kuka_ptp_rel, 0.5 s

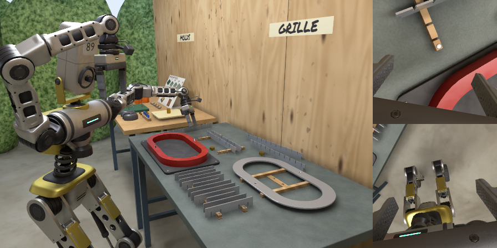R joints 160 28 -115 88 -31 107 -125, 314 -131 424, 0 0 -100, 0 -100 0, 110. L joints 50 101 -61 64 -57 74 -34, 322 660 91, 35 -20 -91, 6 -97 24, 110. Torso joints 346. Base. Camera 861 -954 569, -33 91 -27, 94 33 -4

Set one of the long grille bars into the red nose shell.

R: PTP_REL {A1 0.07, A2 0.04, A3 0.02, A4 0.20, A5 0.03, A6 -0.10, A7 0.11}
L: PTP_REL {A1 -11.80, A2 6.65, A3 5.31, A4 -3.78, A5 -6.12, A6 -5.45, A7 14.27}
